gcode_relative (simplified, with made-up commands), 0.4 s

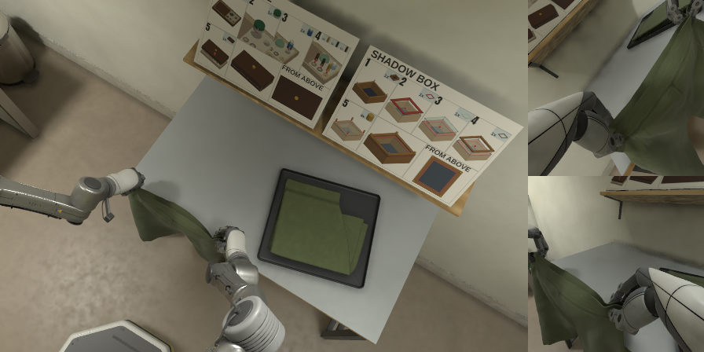R 664 -131 863, -9 47 -88, 97 25 4, 0, tips 18 48 131, 26 61 135, 6 59 135, -11 54 131. L 669 200 862, 9 12 -99, -92 39 -3, 0, tips 18 -46 132, 18 -60 135, 6 -59 134, -11 -54 131. Base. Camera 421 -308 2322, 33 10 -94, 49 -87 8

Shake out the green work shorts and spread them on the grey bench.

T1 G91 G1 X49.8 Y-0.1 Z-2.0 A-0.8 B-2.2 C-0.1 S0.0
T2 G91 G1 X49.1 Y-0.5 Z-3.4 A-2.0 B-1.5 C0.9 S0.0
